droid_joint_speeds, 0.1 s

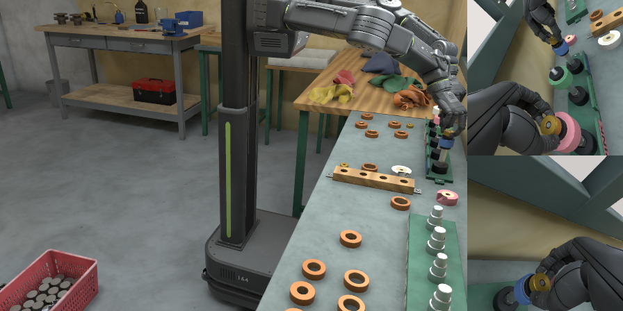R joints 87 25 -112 83 53 -77 112, 609 -152 140, 0 1 -100, 75 -66 0, 19, tips 12 23 104, 20 55 106, 5 55 105, -8 35 47, -18 35 43. L joints 84 24 -108 70 105 -34 -22, 610 47 138, -1 2 -100, -51 86 2, 18, tips 12 -25 104, 21 -56 106, 5 -54 104, -9 -35 47, -18 -35 43. Torso joints 779. Base. Camera 443 -1351 563, -35 83 -43, 92 39 0

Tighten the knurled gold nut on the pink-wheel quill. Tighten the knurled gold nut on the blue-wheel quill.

[0.41, -0.80, -0.92, -0.86, 1.46, -0.17, 1.10, 0.94, 0.000, 0.000, 0.000, 0.000, 0.000, 0.000, 0.000, 0.000, 0.000, 0.000, 0.000, 0.000, 0.000, 0.000, 0.000, -0.18, -0.69, 0.49, -1.54, 0.59, -1.57, -2.28, 0.95, -0.009, 0.020, 0.000, 0.001, -0.012, 0.001, 0.002, -0.011, 0.000, 0.000, 0.000, 0.000, 0.000, 0.000, 0.000, -0.002, 0.000, 0.000, 0.00]
